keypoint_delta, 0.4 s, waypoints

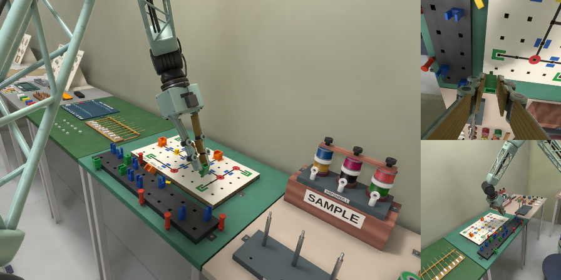R -2 422 722, 37 86 -34, 68 0 73, 23. Base. Camera 530, 3 43 90, 100 -7 0

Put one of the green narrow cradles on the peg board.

R482529534541479496510479463 B500500500
